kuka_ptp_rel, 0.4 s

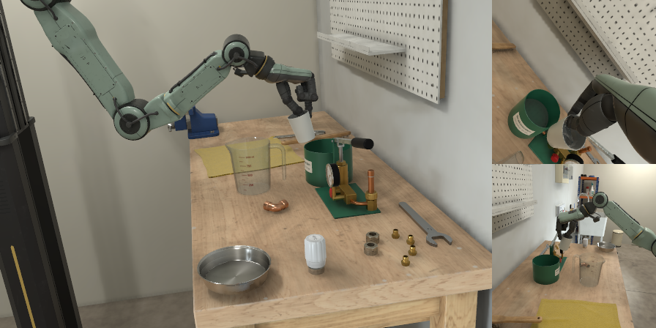R joints 14 21 104 13 -74 -28, 726 -99 222, 28 -15 -95, 94 24 25, 0, tips 18 45 148, 23 61 149, 8 54 76, -14 51 67. Torso joints 778. Camera 439 -1444 564, 7 94 -33, 99 -11 -9

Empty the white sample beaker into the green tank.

PTP_REL {A1 -4.58, A2 10.81, A3 -15.98, A4 1.09, A5 3.22, A6 -9.50}
